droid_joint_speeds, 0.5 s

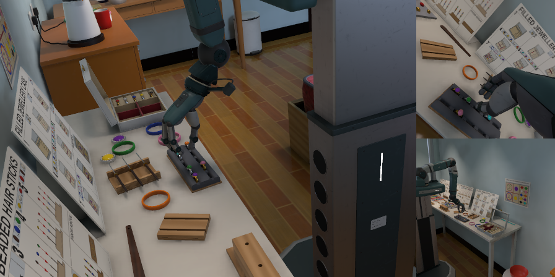R joints -95 70 117 -44 0, 9 436 83, 0 0 -100, -8 100 0, 16, tips 15 31 124, 24 62 125, 6 63 125. Torso joints 881. Base. Camera -947 614 615, 86 -21 -47, -31 -94 -14

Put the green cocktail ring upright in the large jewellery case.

[0.00, 0.00, 0.00, 0.00, 0.00, 0.84, 0.000, 0.000, 0.000, 0.000, 0.000, 0.000, 0.000, 0.000, 0.000, 0.000, -0.055, 0.000, 0.000]
